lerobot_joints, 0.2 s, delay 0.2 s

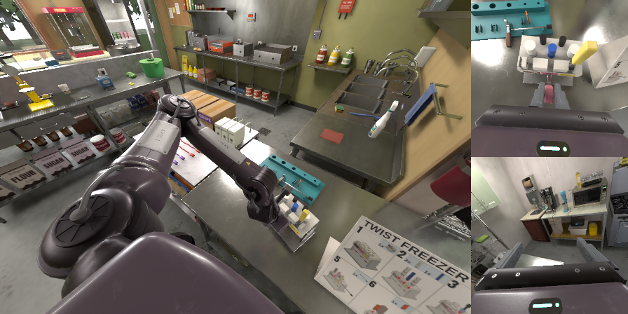R joints 159 7 52 133 77 -14 -14, 110 -656 594, 49 -83 -26, -87 -43 -24, 110. L joints 93 44 -118 128 -50 -42 -33, 427 102 188, 50 -15 -85, -28 -96 0, 19. Torso joints 933. Base. Head 40 44. Camera 117 52 758, 55 47 -69, 65 -76 0
{"right_j1.pos": 159.5, "right_j2.pos": 7.3, "right_j3.pos": 52.2, "right_j4.pos": 133.2, "right_j5.pos": 77.4, "right_j6.pos": -14.3, "right_j7.pos": -14.0, "right_grip.pos": 100, "left_j1.pos": 93.0, "left_j2.pos": 43.6, "left_j3.pos": -118.1, "left_j4.pos": 128.2, "left_j5.pos": -50.4, "left_j6.pos": -41.9, "left_j7.pos": -33.3, "left_grip.pos": 17, "t1.pos": 932.9, "forward.pos": 0.0, "left.pos": 0.0, "turn_left.pos": 0.0, "pan.pos": 40.2, "tilt.pos": 43.8}

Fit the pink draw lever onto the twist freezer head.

{"right_j1.pos": 159.3, "right_j2.pos": 7.1, "right_j3.pos": 52.2, "right_j4.pos": 133.1, "right_j5.pos": 77.3, "right_j6.pos": -14.2, "right_j7.pos": -13.6, "right_grip.pos": 100, "left_j1.pos": 93.9, "left_j2.pos": 45.3, "left_j3.pos": -121.9, "left_j4.pos": 130.0, "left_j5.pos": -41.4, "left_j6.pos": -48.1, "left_j7.pos": -39.0, "left_grip.pos": 16, "t1.pos": 931.4, "forward.pos": 0.0, "left.pos": -0.1, "turn_left.pos": 0.0, "pan.pos": 40.1, "tilt.pos": 43.8}
